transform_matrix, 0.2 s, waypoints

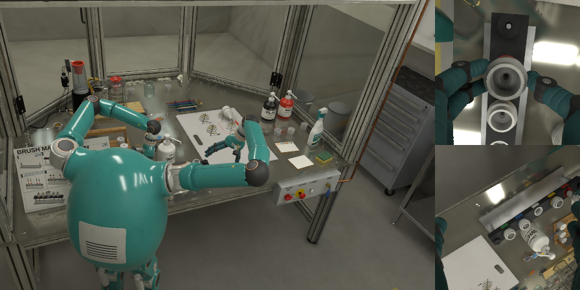R 244 -380 343, 4 41 -91, -20 90 39, 126, tips 0 -75 146, 12 74 147, -12 74 147. L 291 1 162, -17 17 -97, 81 58 -4, 34, tips 0 25 144, 12 -26 146, -12 -26 146. Base. Camera -1041 -424 1334, 81 5 -58, 13 -99 11
right matrix: -0.979 -0.200 0.043 0.244 -0.165 0.898 0.408 -0.380 -0.120 0.393 -0.912 0.343; gripper: 0.126; thumb: 0.000 -0.075 0.146; index: 0.012 0.074 0.147; middle: -0.012 0.074 0.147
left matrix: -0.559 0.812 -0.169 0.291 0.794 0.583 0.174 0.001 0.240 -0.037 -0.970 0.162; gripper: 0.034; thumb: 0.000 0.025 0.144; index: 0.012 -0.026 0.146; middle: -0.012 -0.026 0.146
base: 0.000 0.000 0.000

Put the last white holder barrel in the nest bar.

right matrix: -0.979 -0.200 0.043 0.244 -0.165 0.898 0.408 -0.380 -0.120 0.392 -0.912 0.342
left matrix: -0.559 0.812 -0.167 0.289 0.795 0.582 0.168 0.001 0.233 -0.039 -0.972 0.143; gripper: 0.019; thumb: 0.000 -0.003 0.132; index: 0.012 -0.002 0.138; middle: -0.012 -0.003 0.138
